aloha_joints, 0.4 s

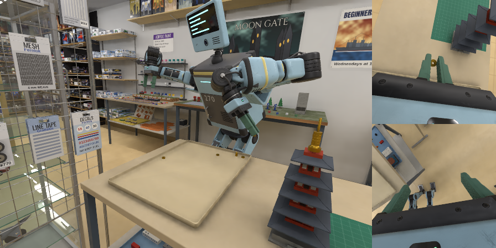R joints 132 60 -76 119 -79 104 -119, 438 -278 314, 17 0 -98, 0 -100 -1, 110. L joints 147 65 -125 106 78 -113 -36, 431 512 211, -22 60 -77, 94 34 0, 14. Torso joints 402. Base. Camera 976 865 386, -58 -78 -25, -81 59 3
[2.572, 1.131, -2.186, 1.847, 1.357, -1.965, -0.632, 0.12, 2.300, 1.040, -1.333, 2.078, -1.377, 1.815, -2.069, 1.00, 0.402, 0.000, 0.000, 0.000]

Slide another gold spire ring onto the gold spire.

[2.645, 1.078, -2.174, 1.447, 1.255, -1.937, -1.056, 0.00, 2.298, 1.041, -1.334, 2.078, -1.378, 1.814, -2.070, 1.00, 0.403, 0.000, 0.000, 0.000]
